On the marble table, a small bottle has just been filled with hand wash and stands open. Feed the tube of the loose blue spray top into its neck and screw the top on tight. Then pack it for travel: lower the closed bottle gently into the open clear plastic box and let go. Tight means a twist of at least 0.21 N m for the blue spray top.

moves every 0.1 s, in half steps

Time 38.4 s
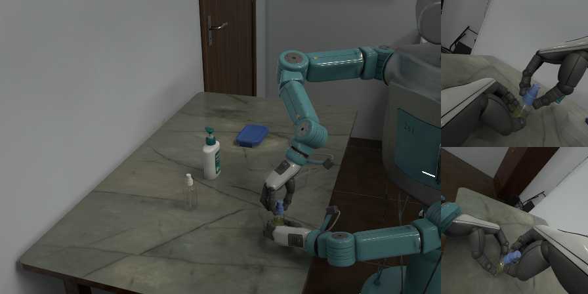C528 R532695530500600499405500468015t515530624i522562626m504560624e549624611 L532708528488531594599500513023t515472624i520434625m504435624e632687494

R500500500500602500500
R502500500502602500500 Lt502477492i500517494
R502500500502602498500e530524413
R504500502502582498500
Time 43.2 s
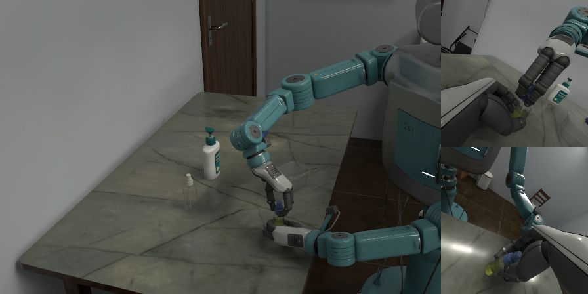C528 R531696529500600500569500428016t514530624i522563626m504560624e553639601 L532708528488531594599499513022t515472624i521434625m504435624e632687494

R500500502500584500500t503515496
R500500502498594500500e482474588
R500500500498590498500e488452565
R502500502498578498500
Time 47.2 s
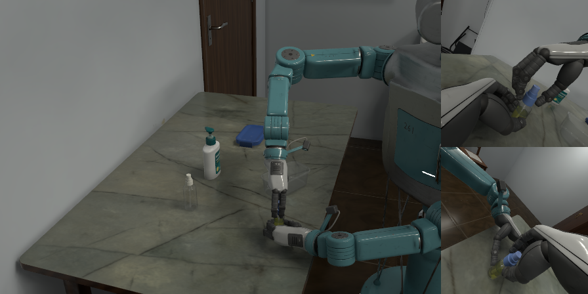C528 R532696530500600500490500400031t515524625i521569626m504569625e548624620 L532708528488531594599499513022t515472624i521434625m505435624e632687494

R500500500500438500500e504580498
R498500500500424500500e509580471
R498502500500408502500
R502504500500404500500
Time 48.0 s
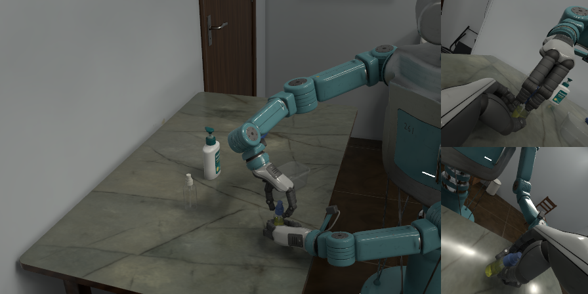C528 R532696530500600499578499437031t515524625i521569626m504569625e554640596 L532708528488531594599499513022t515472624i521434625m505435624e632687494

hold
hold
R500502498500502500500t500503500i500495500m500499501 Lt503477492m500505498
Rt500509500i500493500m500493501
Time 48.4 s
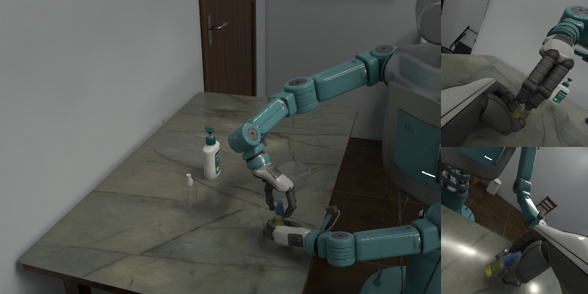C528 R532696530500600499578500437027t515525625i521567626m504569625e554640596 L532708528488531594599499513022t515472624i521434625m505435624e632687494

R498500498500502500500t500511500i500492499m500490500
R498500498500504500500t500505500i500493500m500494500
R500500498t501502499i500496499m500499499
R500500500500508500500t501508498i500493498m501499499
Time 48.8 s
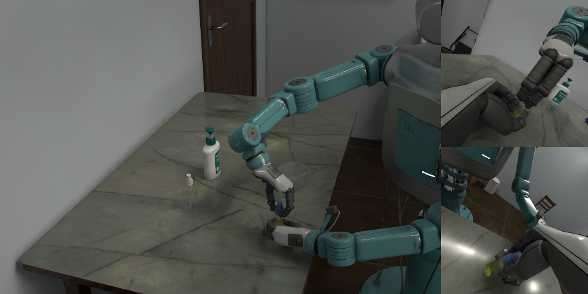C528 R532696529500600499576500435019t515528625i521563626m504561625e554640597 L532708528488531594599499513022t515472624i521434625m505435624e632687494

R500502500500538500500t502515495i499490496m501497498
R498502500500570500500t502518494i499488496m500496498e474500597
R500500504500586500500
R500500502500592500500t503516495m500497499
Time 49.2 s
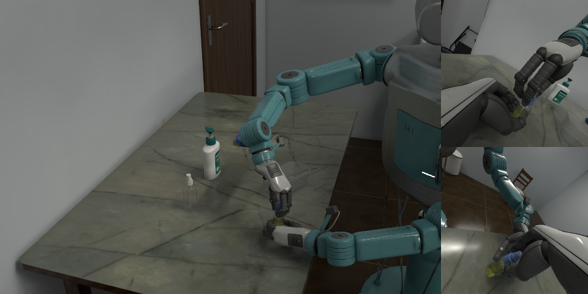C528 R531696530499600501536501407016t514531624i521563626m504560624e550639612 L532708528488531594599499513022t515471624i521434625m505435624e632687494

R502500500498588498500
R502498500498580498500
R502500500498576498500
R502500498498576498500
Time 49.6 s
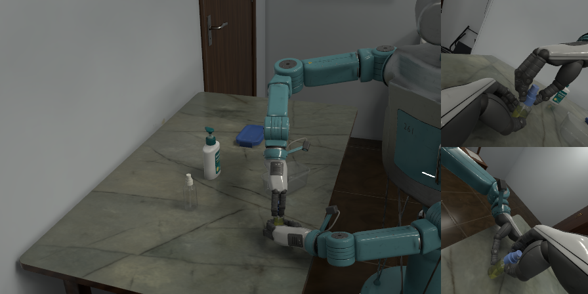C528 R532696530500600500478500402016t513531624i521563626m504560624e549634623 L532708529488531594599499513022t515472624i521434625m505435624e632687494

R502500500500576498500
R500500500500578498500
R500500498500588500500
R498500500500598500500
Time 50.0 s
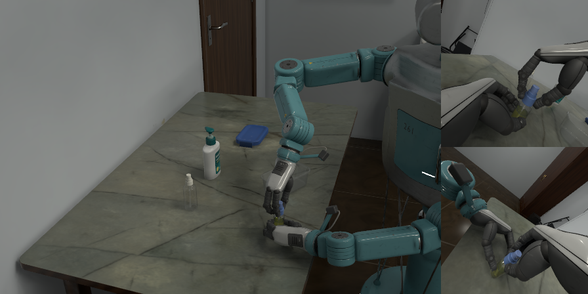C528 R532696530500600500427500431016t513531624i521563626m504560624e549633620 L532708529488531594599500513022t515472624i521434625m505435624e632687494

R500500500500602500500
R500500500500604500500e511514423
R500500500500606500500t505515496
R500500500502604500500
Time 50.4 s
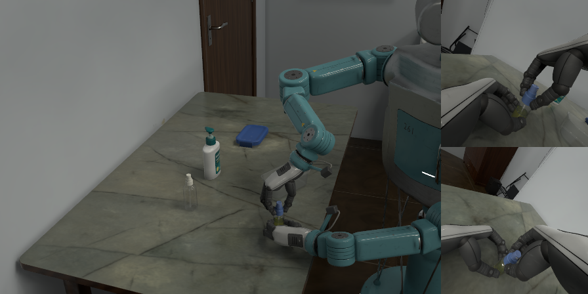C528 R531696530500600499400500499016t514530624i521563626m504560624e551637606 L532708528488531594599499513022t516472624i521434625m505435624e632687494

R502500500502604500500e532516407
R504500500502598498500
R504500500502564498500
R504500502
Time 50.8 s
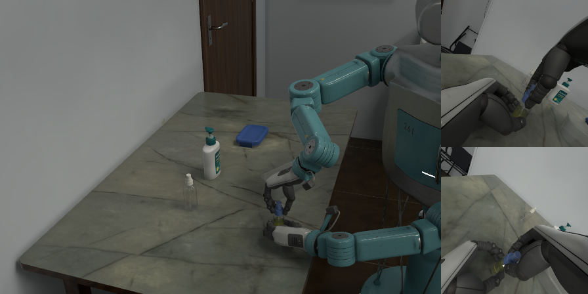C528 R531696530499600499414500552016t514530624i521562626m504560624e557640590 L532708528488531594599499513022t516472624i521434625m505435624e632687494

hold
hold
hold
Lt501488497i499509498m500502500
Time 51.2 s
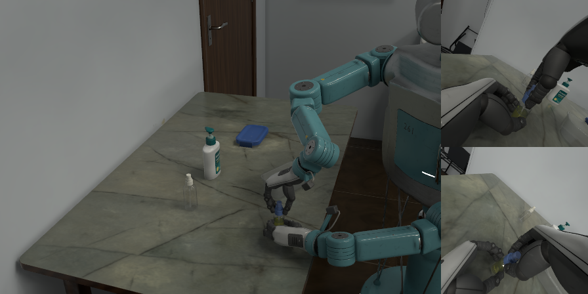C528 R532696530500600500415500552016t514530624i521563626m504560624e557640590 L532708528488531594599499513022t516472624i521434625m505435624e632687494

R502500500 Lt500499500i500500501m500501500
Lt500501500i500499500m500499500
Lt500501500i500499500m500498500
Lt500501499i500498499m500497499
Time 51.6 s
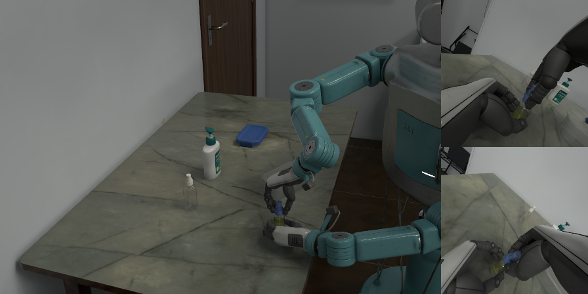C528 R532696530500600500415500552016t515530624i521563626m504560624e557640590 L532708528488531594599499513027t516475625i521432626m505433624e632687494

Lt500501500i500497500m500497500
Lt500507500i500493500m500493501
Lt500507500i500495500
hold
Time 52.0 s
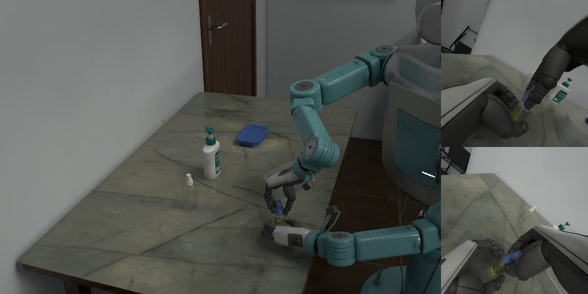C528 R532696530500600500414500552016t516530624i521563626m504560624e557640590 L532708529488531594599499513040t515482624i521426626m505427625e632687494

Lt500501500m500498500
hold
R498500504496500500500
R499500506492500503500
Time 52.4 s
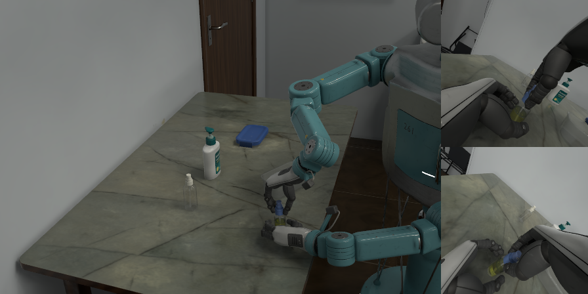C528 R532696531500600498414501552016t516530624i521563626m504560624e557640590 L532708529488531594599499513041t515482624i521426625m505426625e632687494

R499500510490500503500 L500500504
R501500510490500503500 L501500506
R501500510488500503500 L501500510
R501502508 L499500508
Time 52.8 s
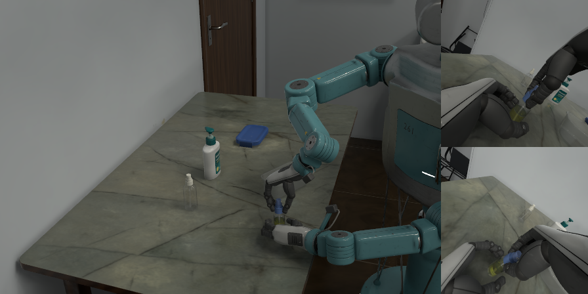C528 R532696532498600491414503552016t516530624i521563626m504560624e555641596 L532708530488531594599499513041t515482624i521426625m505425625e633687495

R500502504496500500500 L499500506
R500500500
L500500502
hold
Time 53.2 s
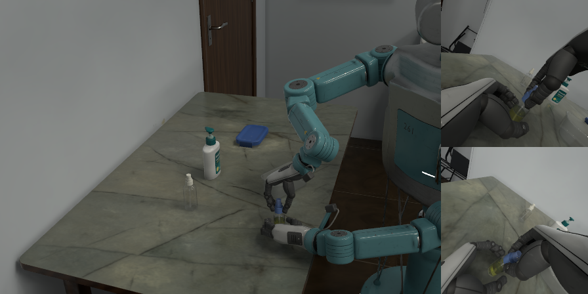C528 R532697533498599489414504552016t516530624i521563626m504560624e554642597 L532708531488531594599499513041t515482624i521426625m505425625e632687495

hold
hold
R500500500506500499500t501516495i499487496m500499500
R500500498512500497500
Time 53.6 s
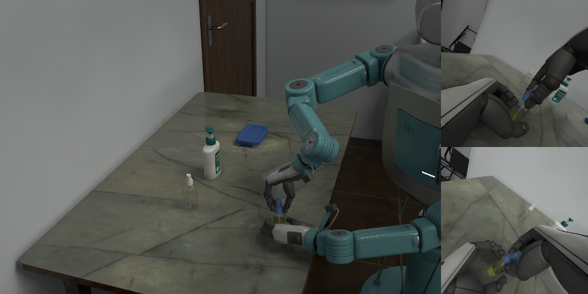C528 R532696533498600492414502552016t515531624i521563626m504560625e554641596 L532708531488531594599499513041t515482624i521426625m505425625e633687495

R502500496514500497500
R502500498514500497500
R500500500
hold
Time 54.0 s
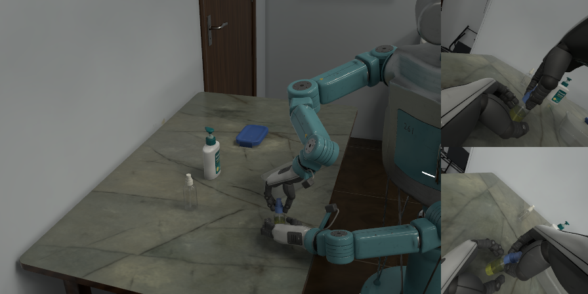C528 R532696532500600499415500552016t514531624i521563626m504561625e556641592 L532708531488531594599499513041t515482624i521426625m505425625e633687495

Rt503515495i499487495m501497498
hold
hold
hold
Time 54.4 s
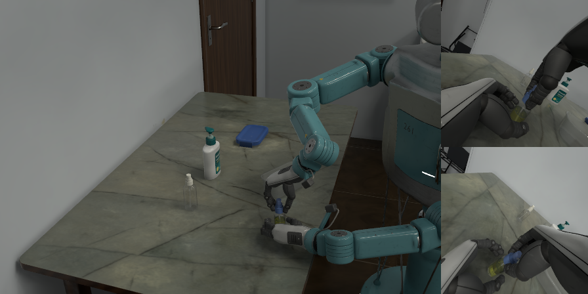C528 R532697532500600499414500552016t514530624i521562625m505560624e556641592 L532708531488531594599499513041t515482624i521426625m505425625e632687495

hold
hold
Rt503513497i499490497m500498500
R500500500500498500500t501505499i500496499m500499500
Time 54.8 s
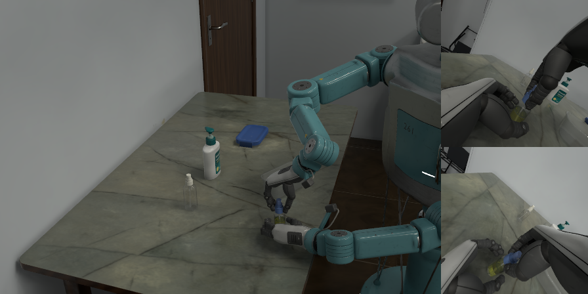C528 R532697532500600499414500552016t515530624i521562626m505560624e556641592 L532708531488531594599499513041t515482624i521426625m505425625e632687495

Rt500499500i500501500m500501500
R502500498500496500500i500501500
Rt500499500i500502500m500502500
R502500498500490500500t500498500i500502500m500503500
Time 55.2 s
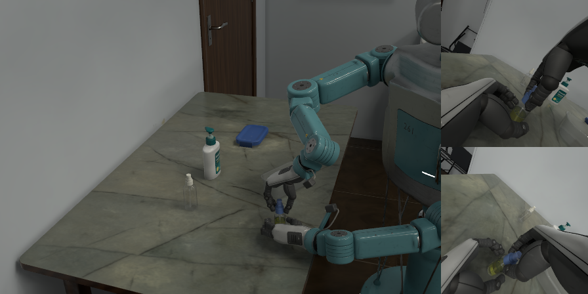C528 R532697532500600499413500549020t515528624i521565626m504562624e556641592 L532708531488531594599499513041t515482624i521426625m505425625e632687495

R502500500500458500500t500495500i500505500m500506500e485486531
R500500500500424500500t500492500i500508500m500509501
R500500502500406500500t500494500m500508501
R500500500500402500500e475482583
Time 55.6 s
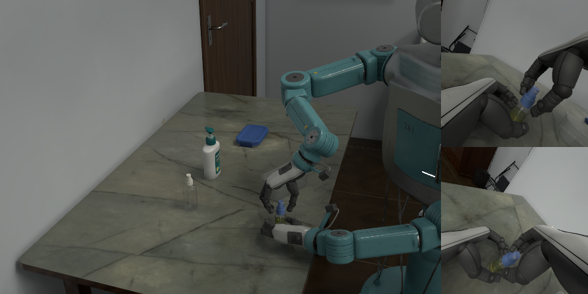C528 R532697532500600500400500506035t514521624i521572626m504570625e552638603 L532708531488531594599499513041t515482624i521426625m505425625e632687495

R500500500500402500500t501499500
R500500500500404500500
R498500500500404500500e494482571
R498498500500404498500
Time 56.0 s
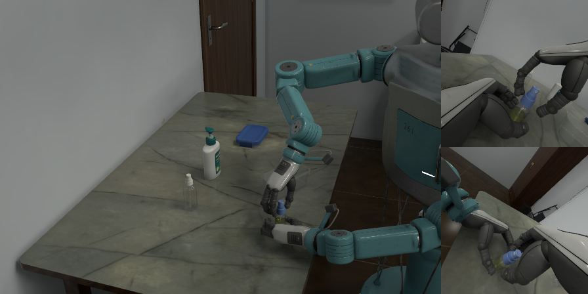C528 R532697532500600501426500432037t515520624i521573626m504572625e549634619 L532708531488531594599499513041t515482624i521426625m505425625e633687495

R498498500500412498500
R500502500498420498500e498476520
R498500498498424500500
R496498498498428500500
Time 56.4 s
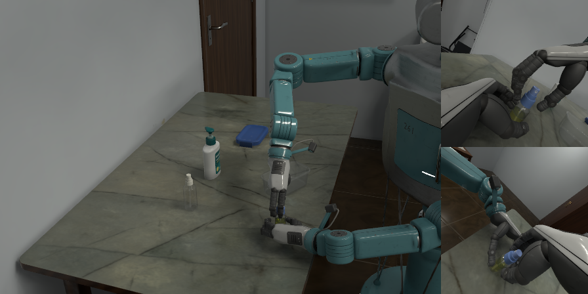C528 R532697532500600500476500403037t515520624i521573626m504572625e549630625 L532708531488531594599499513041t515482624i521426625m505425625e632687495

R498498498498430500500
R500500498498448500500
R502500498500474500500
R502500500
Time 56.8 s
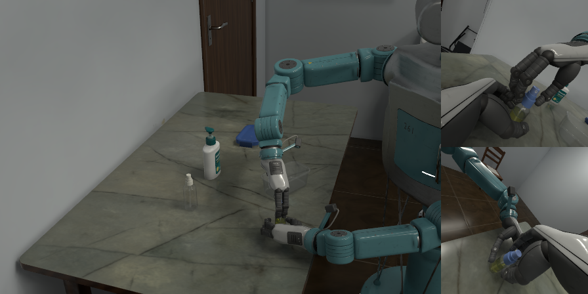C528 R532696532500600499506499400037t515520624i521573626m504572625e549634623 L532708531488531594599499513041t515482624i521426625m505425625e632687495

hold
R500500502500500500500
R500500500
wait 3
R500500496 L504500496
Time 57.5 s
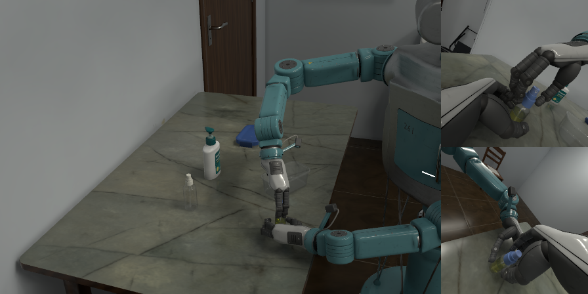C528 R532696532500600499506499400037t515520624i521573626m504572625e549634623 L532708531488531594599500513041t515482624i521426625m505425625e632687495

R501500492 L505502491
hold
L502500498
hold
hold
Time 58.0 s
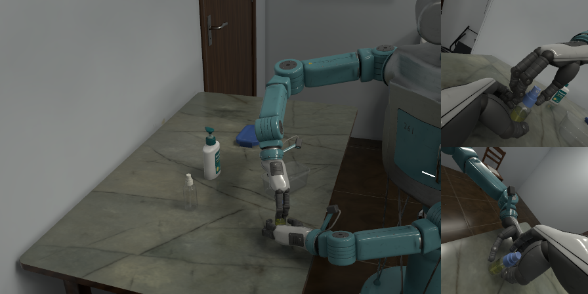C528 R532696531500600499506499400037t515520624i521573626m504572625e549634622 L533708529488531594599500513041t515482624i521426625m505425625e633687495

hold
Lt500494500i500506500m500505500
R500500500500498500500 Lt500488500i500512500m500511500
R500500500500496500500 Lt500488500i500511500m500511500
Lt500494499i500504499m500501500
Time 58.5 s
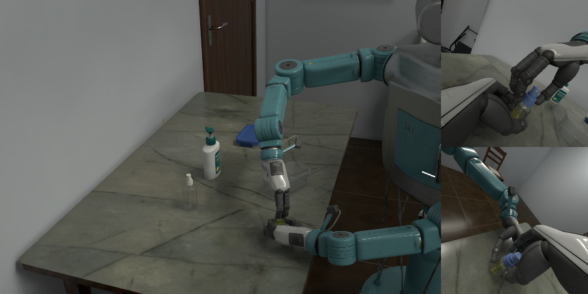C528 R532696531500600499507499400037t515520624i521573626m504572625e549634622 L533708529488531594599499513027t515475625i521433626m505433626e633687495

Lt501486496i499508497m500501499
Lt502476492i499514495m500504497
Lt502476492i499516495m500507497
Lt502475492i500519494m500509497
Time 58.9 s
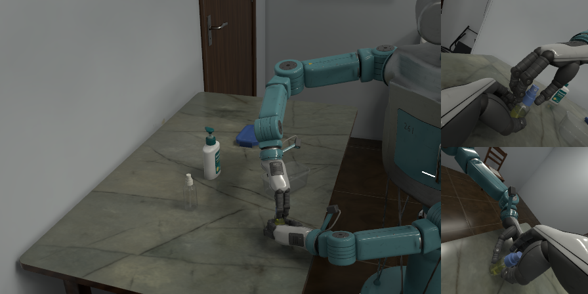C528 R532697531500600499507499400037t515520624i521573626m504572625e549634622 L533708529488531594599499513024t516472624i521433625m504433625e633687495

Lt502476492
hold
hold
Rt500506500i500493500m500494500 Lt503468487i498522491m500511496
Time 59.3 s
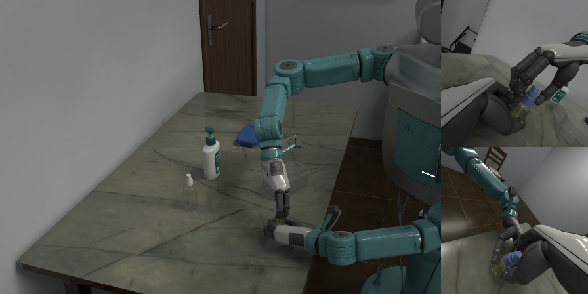C528 R532697531500600499507499400037t515520624i521573626m504572625e549634622 L533708529488531594599499513024t515473624i522434625m504433625e633687495

R498500498500502500500t500512500i500487500m500489500 Lt504466486i498523491
R498500496t500512500i500487500m500488500
R498500496500502500500t500507500m500494500 Lm500511496
R498500498500504500500t500501500i499496499m500500499
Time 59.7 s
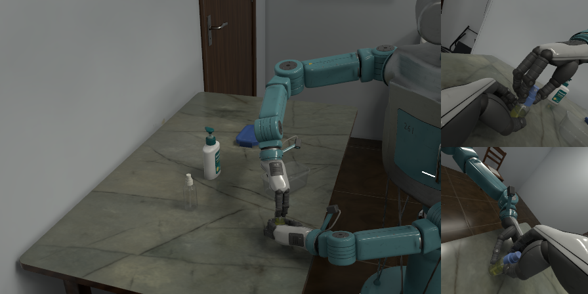C528 R532696530500600499506499400018t515529625i522563627m504561626e549634621 L533708529488531594599499513023t515472624i521434625m504433625e633687495

Rt501514495i499489496m500497498
R498502500500502500500t503527489i498481492m500493496
R498502500500504500500t504534485i498476490m500490496
Rt504533485i499475489
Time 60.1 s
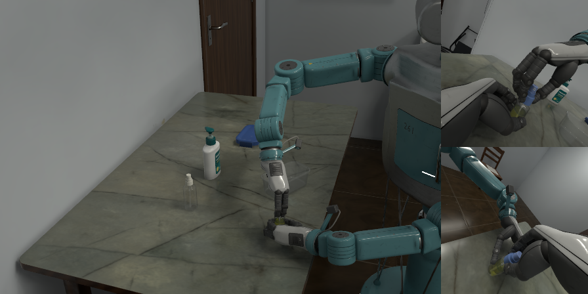C528 R532697530500600499504499400015t515531624i519562626m504560624e549634621 L532708529488531594599499513023t516472624i521434625m504433625e633687494

R500500500500508500500t504534485i501473489m501490496
R498500500500530500500i505473488
R500500500500554500500t501528489i504477491m501493498e499482514
R500500500500548500500t499523492i502481493m500495498
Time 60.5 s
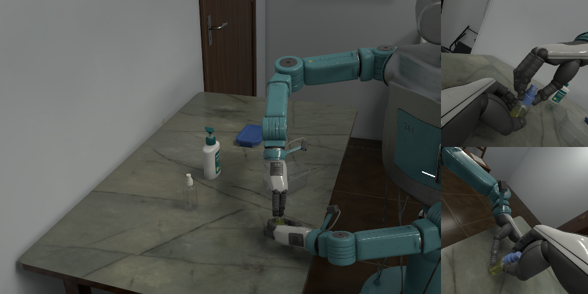C528 R532697530500600500483500401015t516531624i518562626m504559624e549632623 L533708529488531594599499513023t516471624i521434625m504433625e633687495

Rt499522492
R498500500500506500500t500521493i501483494m500495498
hold
Rt502523492i498482494m500494498
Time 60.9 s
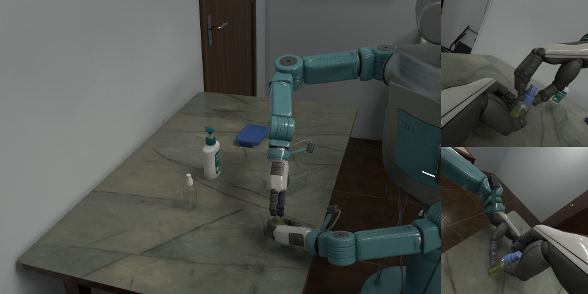C528 R532697530500600500473500404015t515531624i522562626m504560625e549631623 L532708529488531594599499513023t516472624i521434625m504434625e633687495

R500500498500504500500t502527489i498480492m501493497
R500500498500514500500
R500500500500524500500i497480492
R500500500500528500500
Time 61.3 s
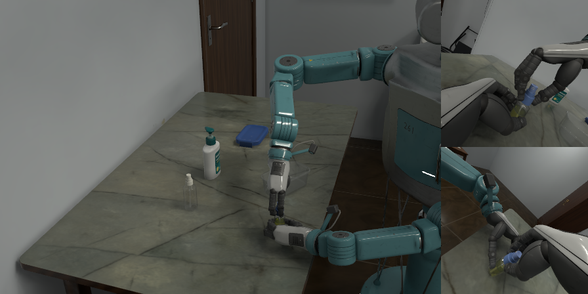C528 R532697530500600500464500407014t514531624i523561626m505560625e549631623 L533708529488531594599499513023t516472624i521434625m504434625e633687495

R500500500500530500500 Lt502467486i499524490
R500500500500530500500t505522492i497483493m500494497
R500500502500530500500t506518494i498486494
R498500502500530500500t507519494i498485495
